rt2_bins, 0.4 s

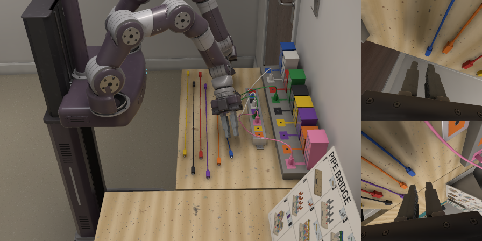R 453 -177 75, 16 -68 -71, 92 -16 35, 18. L 454 286 73, 9 63 -77, -99 -4 -15, 18. Base. Camera 364 -1375 1049, -5 79 -61, 100 3 -5

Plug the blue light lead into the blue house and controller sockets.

0 126 121 120 122 186 152 207 125 136 120 149 152 125 207 128 128 128
